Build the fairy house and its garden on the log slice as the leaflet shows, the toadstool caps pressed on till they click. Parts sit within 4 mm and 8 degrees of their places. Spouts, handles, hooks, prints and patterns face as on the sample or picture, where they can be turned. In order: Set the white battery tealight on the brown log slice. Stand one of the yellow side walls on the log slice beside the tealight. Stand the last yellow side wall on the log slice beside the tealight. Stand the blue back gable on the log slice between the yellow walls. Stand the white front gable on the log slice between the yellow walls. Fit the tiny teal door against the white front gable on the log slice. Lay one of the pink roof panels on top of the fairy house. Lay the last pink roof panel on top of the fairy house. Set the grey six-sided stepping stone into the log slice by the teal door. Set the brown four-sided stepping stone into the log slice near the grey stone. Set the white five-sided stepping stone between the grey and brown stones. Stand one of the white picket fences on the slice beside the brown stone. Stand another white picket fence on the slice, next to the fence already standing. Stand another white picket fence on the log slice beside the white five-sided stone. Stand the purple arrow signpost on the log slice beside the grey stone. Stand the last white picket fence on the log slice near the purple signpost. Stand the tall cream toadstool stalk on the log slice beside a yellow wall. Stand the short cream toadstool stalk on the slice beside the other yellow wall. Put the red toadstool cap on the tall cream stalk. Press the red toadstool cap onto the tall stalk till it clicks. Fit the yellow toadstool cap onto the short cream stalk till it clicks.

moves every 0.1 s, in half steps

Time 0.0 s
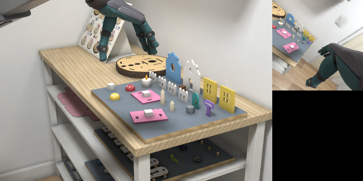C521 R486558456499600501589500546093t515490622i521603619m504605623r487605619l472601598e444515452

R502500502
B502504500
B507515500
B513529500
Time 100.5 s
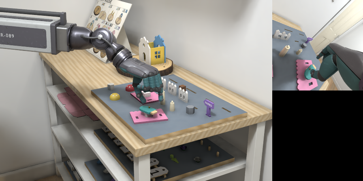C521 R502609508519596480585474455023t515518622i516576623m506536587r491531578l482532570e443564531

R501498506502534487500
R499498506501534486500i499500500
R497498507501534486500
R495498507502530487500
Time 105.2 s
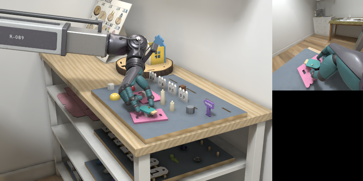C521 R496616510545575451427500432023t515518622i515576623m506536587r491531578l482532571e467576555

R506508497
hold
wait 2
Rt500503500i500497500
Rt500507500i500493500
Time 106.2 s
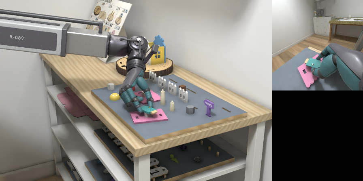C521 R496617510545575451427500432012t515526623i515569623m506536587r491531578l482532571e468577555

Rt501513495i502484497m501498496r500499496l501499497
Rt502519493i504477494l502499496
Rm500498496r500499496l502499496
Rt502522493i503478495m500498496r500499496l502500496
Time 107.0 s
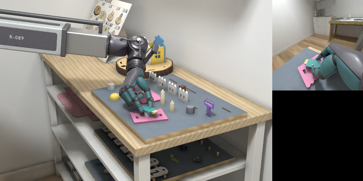C521 R496617510545575451427500432009t515525622i516566623m507532578r492529570l484530561e468577555

R500474502m500499496r500499496
R501460518499494504500i502480495m500499496r500499496l500501498
R500454545496486509500
R499456557492480512500m500500497r500500497l500501498
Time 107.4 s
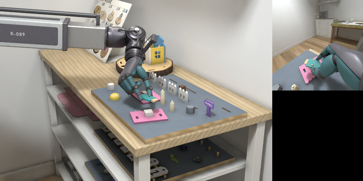C521 R496609515545576453430497428009t515525622i516565623m507531573r492528567l483531558e466571559

R500466555490472512500
R503476546490468514500
R505480540489468516500t503523492i503481495m500501498r500501498
R509482537488468514500
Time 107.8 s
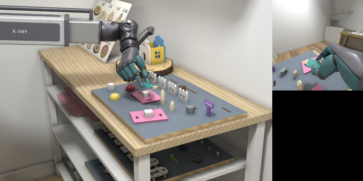C521 R497602527547578458452482414009t516525622i516565623m507532571r492528565l483531556e460567568

R509484537488468512500
R509484539488468512500
R511484539488466512500
R516484540488466512500
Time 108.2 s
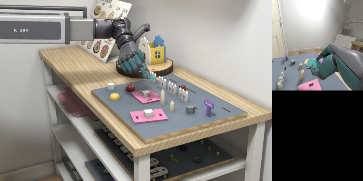C521 R499598535549579463478470407009t516525622i516566623m507533570r492529564l483531556e454566574

R518484539488468512500
R518486541490468510500
R518486541490466510500
R520484543487466508500
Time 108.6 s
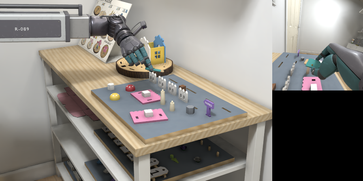C521 R503595545551580469504461408009t516525622i516566623m507533570r492529564l483531556e450565578

R523484545487466508500
R525488544487466508500
R525488544487466508500
R525486546487466508500
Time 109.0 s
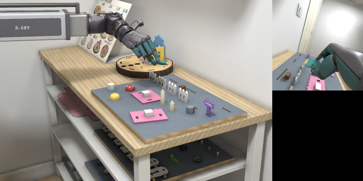C521 R508592555553581474530454417009t516525622i516566623m507533570r492529564l483531556e447564582

R525486546487466507500
R525488546487466505500
R525488546487466505500
R525488546487464507500
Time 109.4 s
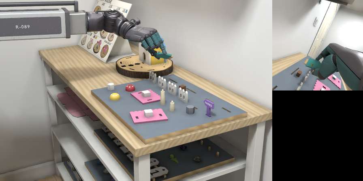C521 R513589566555581479552447433009t516525622i516566623m507533570r492529564l483531556e446562584

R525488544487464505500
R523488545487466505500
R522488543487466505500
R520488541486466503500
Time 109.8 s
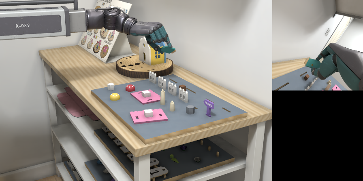C521 R518586576556581485569444455009t516525622i516566623m507533570r492529564l483531556e445560585

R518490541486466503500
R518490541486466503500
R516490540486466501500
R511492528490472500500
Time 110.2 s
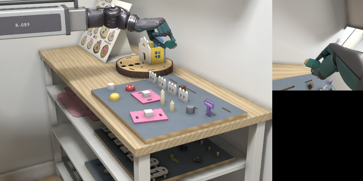C521 R521584585558581490578441480009t516525622i516566623m507533570r492529564l483531556e446559584

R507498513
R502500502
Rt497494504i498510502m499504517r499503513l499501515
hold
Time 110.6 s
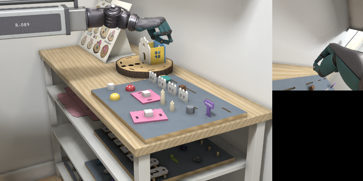C521 R522584586559581491579441483000t516539619i517556621m506534579r492530572l483531564e446559583

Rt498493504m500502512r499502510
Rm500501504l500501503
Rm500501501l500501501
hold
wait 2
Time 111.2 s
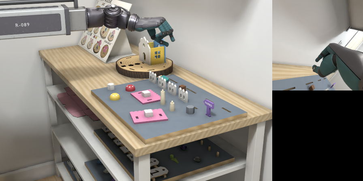C521 R522584586559581491579441483001t515533622i516562622m506537587r491531578l482533570e446559583

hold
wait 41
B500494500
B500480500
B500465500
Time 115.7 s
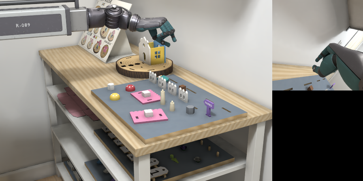C521 R524583581559581491579441483001t515533622i516562622m506537587r491531578l482533570e448559580

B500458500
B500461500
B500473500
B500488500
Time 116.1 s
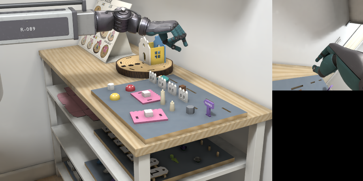C521 R532584567558581492579441483001t515533622i516562622m506537587r491531578l482533570e455559566

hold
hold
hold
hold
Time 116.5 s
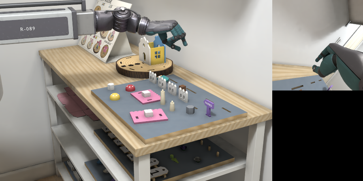C521 R531584568559581491579441483001t515533622i516562622m506537587r491531578l482533570e455559565

hold
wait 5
Rt500499500i500502500
Rt500491502i499511501
Rt500480503i499526501
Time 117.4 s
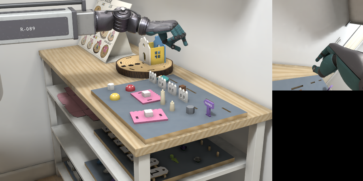C521 R531584568559581491579441483005t515531622i516565622m506537587r491531578l482533570e455559565

Rt500469502i499530499
Rt500468499i500528496
Ri501518496
Rt500487497
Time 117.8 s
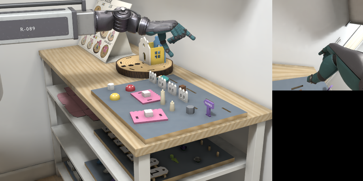C521 R531584568559581491579441483057t515496624i515600620m506537587r491531578l482533570e455559565

Rt500494498
hold
R499502506498498502500t500502500i500497501
R494502520497494507500t500506500i499494502
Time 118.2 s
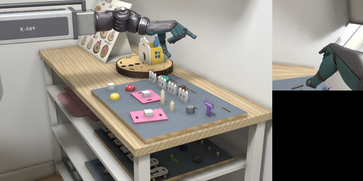C521 R531584568558581491579441483064t515491622i516603619m506537587r491531578l482533570e455559566

R491508530494490513500t500509500i499491502
R492522534492486522500t500510500i499490502
R492532534491480528500t500509497i500491497
R490536534491478528500t500511490i500491492
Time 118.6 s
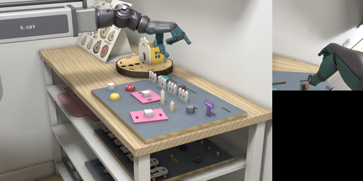C521 R529587575548587492587451493048t515501622i515592621m506537587r491531578l482533570e457556569

R490536534493478528500t500510487i501491487
R492538532493476530500t501509489i502491487
R494538532493476530500t501509492i502490491
R493540530495476529500t501506496i501496496
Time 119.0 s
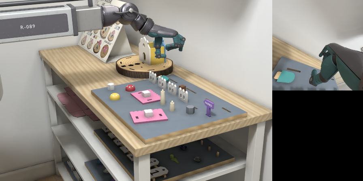C521 R525597583527596493595474514026t516516608i517578606m506537587r491531578l482533570e462555570

R493540530497476529500t500505497i500497499
R495542527499476529500t500501500i500498500
R495544527502474530500t500505499i501493498m500499498r500499497l501499499
R495544525502474530500t500501500i500499500m500499500r500500499l501500501
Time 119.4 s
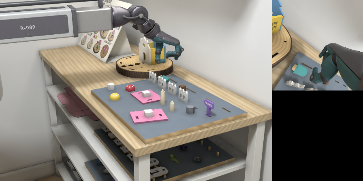C521 R523607590507600496594495533019t516521606i517574605m506536586r491531578l482532570e471557571

R496548521502478524500t500505499i500496499m500499499r500500498l501500499
R497556517501486516500t500499500i499502501m500501501r500500501l500501501
R498554511502492510500m500501501
R499538504t500498500
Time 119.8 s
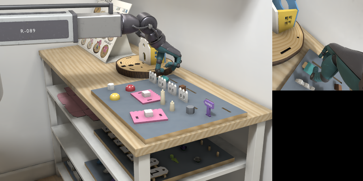C521 R521617594494600496590507543016t516523605i517573605m506536586r491531578l482532570e477564572

R500520500i500501500
hold
hold
hold
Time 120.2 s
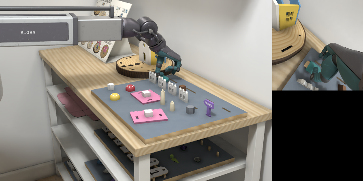C521 R521621594493600497589507544019t516522605i517574605m506537587r491531579l482533570e477566572

R502500500
hold
hold
R502500498
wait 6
R502502500
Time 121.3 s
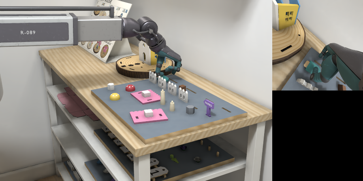C521 R521621594493600497589507544019t516521605i517574605m506537587r491531579l482533570e477566572

R500506502498500500500
R500510502
R500510502
R502510500
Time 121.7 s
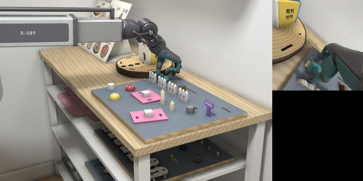C521 R521623594493600496589508544019t516521605i517574605m506537587r491531579l482533570e477568573

R502508500
R502506500
R500508500
R500500500
